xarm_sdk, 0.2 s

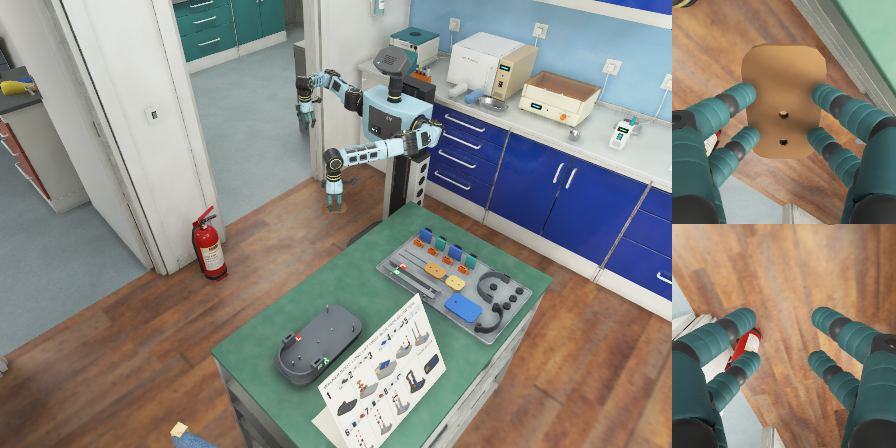R 257 -406 171, -1 1 -100, 26 97 0, 37, tips 19 -26 131, 19 27 131, -19 27 131, -19 -27 131. L 609 146 157, -1 1 -100, 68 73 0, 38, tips 19 27 131, 19 -27 131, -19 -27 131, -19 27 131. Base. Camera 1597 1139 1314, -53 -52 -67, -70 71 -1
right.set_servo_cartesian([257.0, -406.2, 170.7, 179.8, -0.5, 165.0])
right.set_gripper_position(282)
right.move_thumb(18.6, -26.5, 130.7)
right.move_index(18.6, 26.7, 131.4)
right.move_middle(-18.6, 26.8, 131.4)
right.move_ring(-18.6, -26.8, 131.4)
left.set_servo_cartesian([609.3, 146.4, 157.4, 179.8, -0.7, 136.8])
left.set_gripper_position(285)
left.move_thumb(18.6, 26.6, 130.7)
left.move_index(18.6, -27.2, 131.3)
left.move_middle(-18.6, -27.1, 131.2)
left.move_ring(-18.6, 26.6, 131.1)
base.move(0.0, 0.0, 0.0)

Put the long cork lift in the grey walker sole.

right.set_servo_cartesian([252.5, -401.7, 173.7, 180.0, -0.1, 165.0])
right.set_gripper_position(285)
right.move_thumb(18.6, -27.4, 131.2)
right.move_middle(-18.6, 26.7, 131.4)
right.move_ring(-18.6, -26.7, 131.4)
left.set_servo_cartesian([605.9, 150.9, 159.7, 179.9, -0.4, 136.8])
left.set_gripper_position(170)
left.move_thumb(18.6, 13.5, 126.8)
left.move_index(18.6, -6.3, 124.5)
left.move_middle(-18.6, -7.3, 124.5)
left.move_ring(-18.6, 6.6, 124.5)
base.move(4.0, -4.6, 0.0)
